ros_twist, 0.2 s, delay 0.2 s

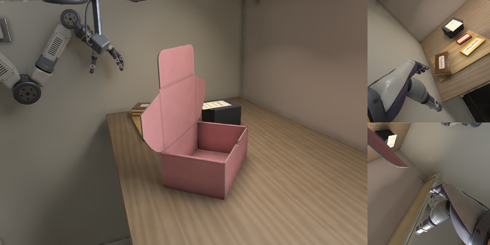R 648 -280 1260, 99 -4 12, 5 100 -5, 96, tips 15 -12 123, 21 106 124, 4 106 125, -13 107 122, -28 104 102. L 537 316 1028, 0 0 -100, -100 0 0, 96, tips 15 12 123, 21 -106 124, 4 -106 125, -13 -107 122, -28 -104 102. Base. Camera 461 -850 1181, 30 89 -33, 94 -34 -4

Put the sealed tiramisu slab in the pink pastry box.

right_twist: {linear: {x: -0.052, y: -0.175, z: -0.189}, angular: {x: 1.07, y: 1.06, z: -0.73}}
right_gripper: {position: 0.096}
right_thumb: {thumb_x: 0.000, thumb_y: 0.000, thumb_z: 0.000}
right_index: {index_x: 0.000, index_y: 0.000, index_z: 0.000}
right_middle: {middle_x: 0.000, middle_y: 0.000, middle_z: 0.000}
right_ring: {ring_x: 0.000, ring_y: 0.000, ring_z: 0.000}
right_little: {little_x: 0.000, little_y: 0.000, little_z: 0.000}
left_twist: {linear: {x: 0.000, y: 0.000, z: 0.000}, angular: {x: 0.00, y: 0.00, z: 0.00}}
left_gripper: {position: 0.096}
left_thumb: {thumb_x: 0.000, thumb_y: 0.000, thumb_z: 0.000}
left_index: {index_x: 0.000, index_y: 0.000, index_z: 0.000}
left_middle: {middle_x: 0.000, middle_y: 0.000, middle_z: 0.000}
left_ring: {ring_x: 0.000, ring_y: 0.000, ring_z: 0.000}
left_little: {little_x: 0.000, little_y: 0.000, little_z: 0.000}
cmd_vel: {linear: {x: 0.000, y: 0.000}, angular: {z: 0.00}}
